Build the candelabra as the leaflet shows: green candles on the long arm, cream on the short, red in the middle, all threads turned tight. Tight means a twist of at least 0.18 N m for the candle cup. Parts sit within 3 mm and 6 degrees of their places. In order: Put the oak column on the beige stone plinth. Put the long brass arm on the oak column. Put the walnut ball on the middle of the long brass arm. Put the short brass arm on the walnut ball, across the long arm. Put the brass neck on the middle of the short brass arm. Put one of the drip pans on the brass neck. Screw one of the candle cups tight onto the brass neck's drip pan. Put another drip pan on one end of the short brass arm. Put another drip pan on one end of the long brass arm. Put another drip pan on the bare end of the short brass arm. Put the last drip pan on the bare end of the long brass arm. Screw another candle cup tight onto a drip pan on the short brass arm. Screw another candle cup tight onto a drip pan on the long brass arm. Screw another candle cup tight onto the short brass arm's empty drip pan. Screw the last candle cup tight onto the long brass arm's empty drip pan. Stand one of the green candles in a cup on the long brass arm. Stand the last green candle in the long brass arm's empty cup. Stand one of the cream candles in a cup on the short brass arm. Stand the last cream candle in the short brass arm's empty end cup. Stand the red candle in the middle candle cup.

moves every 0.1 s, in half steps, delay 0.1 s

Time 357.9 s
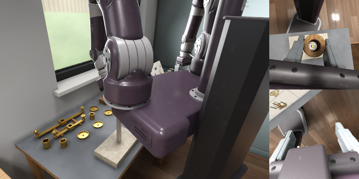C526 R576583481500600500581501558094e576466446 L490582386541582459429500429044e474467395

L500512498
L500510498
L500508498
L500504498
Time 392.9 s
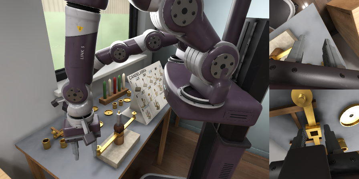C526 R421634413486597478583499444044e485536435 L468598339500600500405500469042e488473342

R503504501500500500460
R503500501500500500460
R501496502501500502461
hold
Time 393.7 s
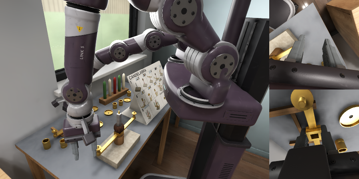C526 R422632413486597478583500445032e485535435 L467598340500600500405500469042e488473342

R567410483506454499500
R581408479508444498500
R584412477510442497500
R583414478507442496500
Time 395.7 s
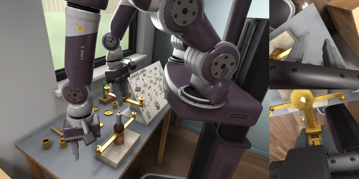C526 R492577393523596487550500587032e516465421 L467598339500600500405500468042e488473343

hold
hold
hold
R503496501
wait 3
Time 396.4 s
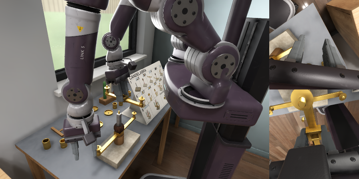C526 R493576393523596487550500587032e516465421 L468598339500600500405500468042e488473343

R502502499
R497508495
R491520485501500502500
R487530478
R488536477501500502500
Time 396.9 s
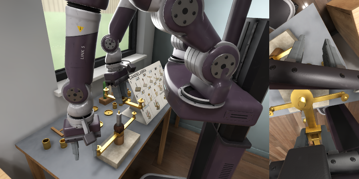C526 R491579391522597487550500587032e514468420 L468598340500600500405500468042e488473343

R490532480501500502500
R496524489
R500518496
R503514501
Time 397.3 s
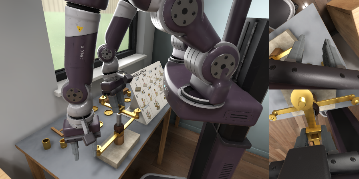C526 R489587386522597489549499587032e510474415 L467598339500600500405500468042e488473343

R501514502
R501510502
R501508502
R503506501
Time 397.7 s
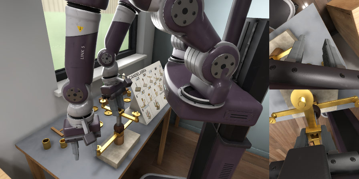C526 R489590386522597488550499587032e509477414 L468598339500600500405500469042e488473343

R503506501
hold
hold
hold
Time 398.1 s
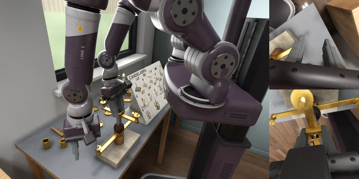C526 R489592386522597488550499587032e508478414 L467598340500600500405500469042e488473343

R503510501
R503526501
R503546501
R504556500
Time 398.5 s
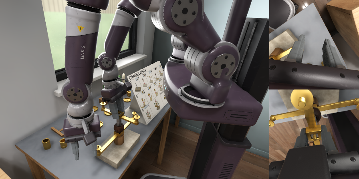C526 R489595386522597488549499587032e507480413 L468598340500600500405500468042e488473343

R504544500
R504522500
R504506500
hold
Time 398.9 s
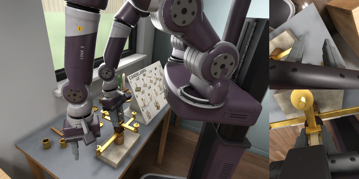C526 R489604386522597489550499587032e504487411 L467598340500600500405500469042e488473343

hold
R504500500500498500510
hold
R504500500500500500500
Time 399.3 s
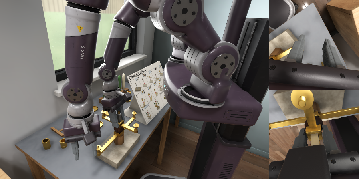C526 R489604386521597489549499587042e504487411 L468598340500600500405500468042e488473342

R501498502
R499494503 L500498504500502500503
R496476505 L490502511499508503500
R490454511 L477506521498516504500
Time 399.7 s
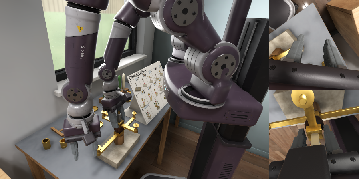C526 R489604386521597489549499587042e504487411 L467598340500600500405500470045e488473343

R480438529501500502500 L454514537495532508500
R467434550502498503526 L433522552492546510500
R453450573503498505500 L421526562490556511500
R447472590503498505500 L415528565490560511500
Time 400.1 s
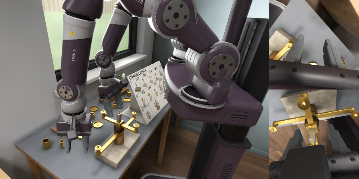C526 R483591393519597489549500587068e506479417 L456602348495600497400495495045e484478349

R446496596504498507500 L414528566488560512500
R446514596505498509500 L413528564488560512500
R447532595505496509500 L414526563486560511500
R448546592505496509500 L414526563486560511500
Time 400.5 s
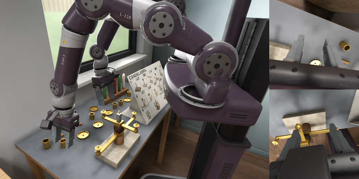C526 R471592413515599491547501588068e502478428 L438608361486599493408490539045e479488360

R448554592505498509500 L413526564483558510500
R448554592505498509500 L413526564482558509500
R450554591505496509500 L413528564479558508500
R448554592506496510500 L416530562479556508500
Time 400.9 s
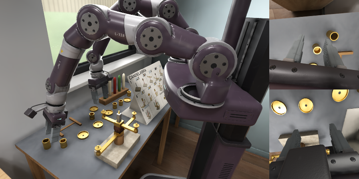C526 R459603432510599494546501589068e494487439 L419615375477597489434493574045e475502370

R447554590506498510500 L437538547484544508500
R449554589505498509500 L460544531490528506500
R449554589505498509500 L482530513495514503500
R449556587506498510500 L495512503
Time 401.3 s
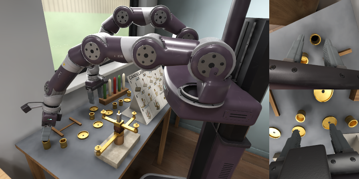C526 R448614450505600496544501590068e488499449 L407623384470594486457500590045e475521376

R462560569505498509500
R477560547504498507500
R490540522
hold
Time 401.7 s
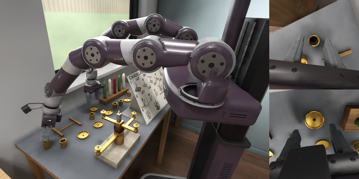C526 R440626463501600499542501591068e485515458 L407624384470594486458500591045e475524376

R502500499
hold
hold
hold
R499500498
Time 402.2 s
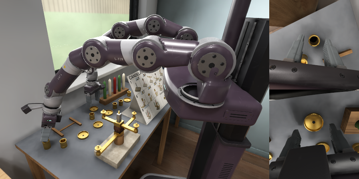C526 R440627463500600499542501591068e485516458 L407624384470594486458500591045e475524376

hold
hold
hold
L503514501
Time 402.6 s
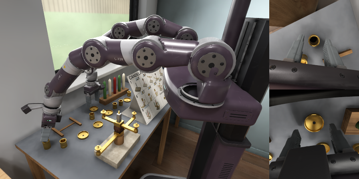C526 R440628463500600499542501591068e485517458 L407624384470594486458500591045e475524376

L501532502
L503544501
L503544501
L504536500
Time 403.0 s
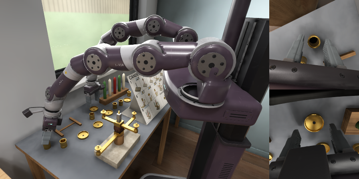C526 R440628463500600499542501591068e485517458 L407630384470594486457500591045e476531376

L502524499
L502512499
hold
hold
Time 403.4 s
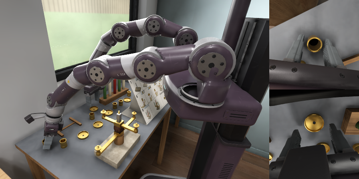C526 R440627463500600499542501591068e485517458 L407636384470594486458500591045e477539376

hold
hold
L502498499501500502460
L503498498501500502460
L503498498500500500463
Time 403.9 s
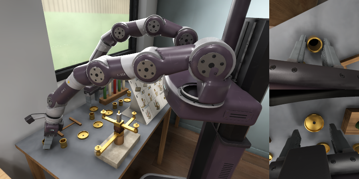C526 R440628463500600499542501591068e485517458 L407636384469594486458500591030e477539376

hold
L504482500
L509454499
L524432502500496500500
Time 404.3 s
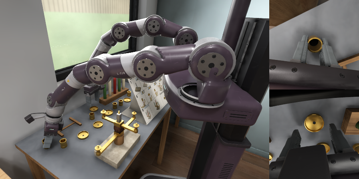C526 R440628463500600499542501591068e485517458 L407634384469594486458500591029e477538376

R502496499 L553424503500490500500
L576424503501486497500
L587426501501484497500
L589428500501482497500
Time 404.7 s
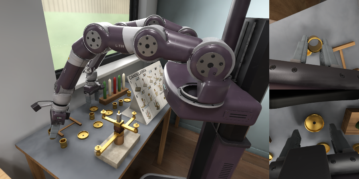C526 R440627463500600499542501591068e485517458 L418619385470594485451499587029e476513379

L590430502499482498500
L590430502498482497500
L590430502498482497500
L589430500499482498500
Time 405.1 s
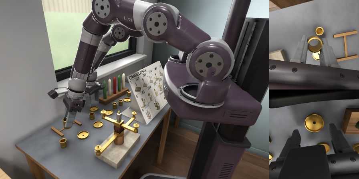C526 R440627463500600499542501591068e485517458 L436605386473594481441499581029e483492382

L589430500499484498500
L590430502501484497500
R502498499 L590432502499482498500
L590436502499482498500
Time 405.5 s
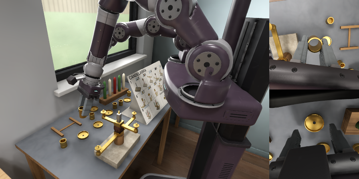C526 R440627463500600499542501591068e485517458 L454590386475594478432499573029e495475383

L592442501498482497500
L597456502499482498500
L603474504499484498500
L600494503499484498500
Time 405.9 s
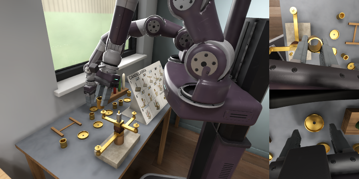C526 R440627463500600499542501591068e485517458 L473579387478594475423499564029e508463384

L590510502499486498500
L564514501499490498500
L531508500
hold
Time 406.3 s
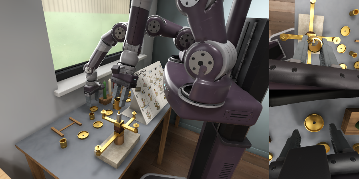C526 R440627463500600499542501591068e485517458 L489581388480594472418500558029e517461387

hold
hold
L503510498
L505522497
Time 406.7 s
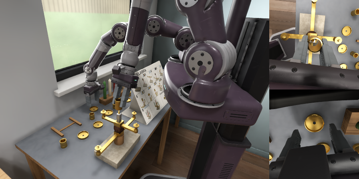C526 R440627463500600499542501591068e485517458 L489581388481594472418501557029e517461388

L503524498
L503518501501500502500
L503514501
L503514498
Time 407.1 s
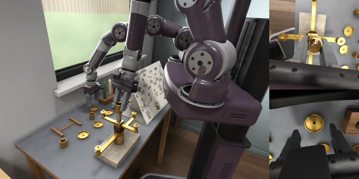C526 R440627463500600499542501591068e485517458 L489586387481594472418500557029e515465390

L503512498
L502510499
L502506499
L502504499
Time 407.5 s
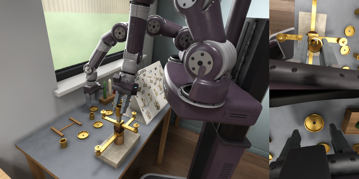C526 R440627463500600499542501591068e485517458 L489589387481594472418500557029e514467391

hold
hold
hold
L502512499
L502526499
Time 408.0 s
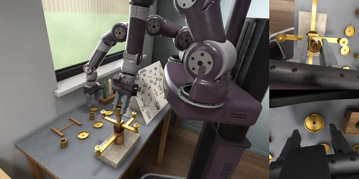C526 R440627463500600499542501591068e485517458 L489589387481594472418500557029e513468391

L502532499
L502530499
L502522499
L503512498
